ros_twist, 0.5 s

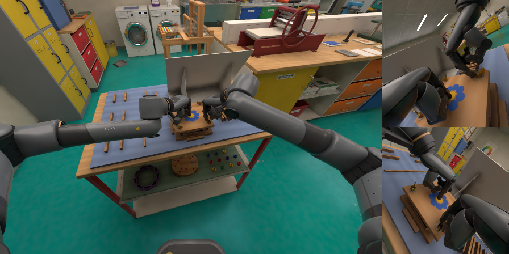R 577 -82 96, 1 2 -100, 82 57 2, 0, tips 23 44 81, 24 58 127, 6 44 75, -13 40 67. L 618 11 87, 27 -26 -93, -78 50 -37, 0, tips 24 -44 81, 24 -48 124, 6 -44 75, -13 -40 67. Base. Head 0 47. Camera 125 2 522, 69 -1 -73, -1 -100 0

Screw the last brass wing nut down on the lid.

right_twist: {linear: {x: -0.001, y: -0.008, z: 0.001}, angular: {x: 0.00, y: 0.00, z: 0.00}}
right_gripper: {position: 0.000}
right_thumb: {thumb_x: 0.000, thumb_y: 0.000, thumb_z: 0.000}
right_index: {index_x: -0.001, index_y: -0.012, index_z: -0.004}
right_middle: {middle_x: 0.000, middle_y: 0.000, middle_z: 0.000}
right_ring: {ring_x: 0.000, ring_y: 0.000, ring_z: 0.000}
left_twist: {linear: {x: 0.000, y: 0.000, z: 0.000}, angular: {x: 0.00, y: 0.00, z: 0.00}}
left_gripper: {position: 0.000}
left_thumb: {thumb_x: 0.000, thumb_y: 0.000, thumb_z: 0.000}
left_index: {index_x: 0.000, index_y: 0.000, index_z: 0.000}
left_middle: {middle_x: 0.000, middle_y: 0.000, middle_z: 0.000}
left_ring: {ring_x: 0.000, ring_y: 0.000, ring_z: 0.000}
cmd_vel: {linear: {x: 0.000, y: 0.000}, angular: {z: 0.000}}
head: {pan: 0.00, tilt: 0.00}
